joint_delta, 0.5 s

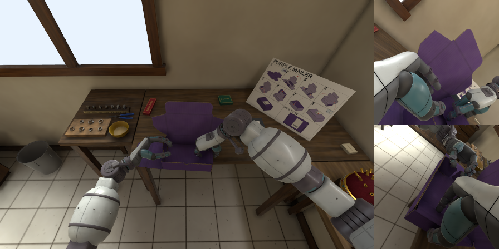R joints 36 37 -41 111 61 -76 -42, 537 -97 50, 8 -13 -99, 7 99 -12, 25, tips 22 28 153, 22 93 155, 9 54 88. L joints 5 16 -3 96 111 -51 -14, 547 91 87, -4 -100 -6, -98 5 -17, 28, tips 21 -34 153, 30 -82 154, 5 -82 154. Torso joints 550. Base. Head 0 49. Camera 129 0 728, 66 0 -75, 0 -100 0

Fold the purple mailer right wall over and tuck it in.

R513499489501482477516492t500505499i500494499m500500500 L501496501492505496496503t494503500i500500501m500500500 B500500500
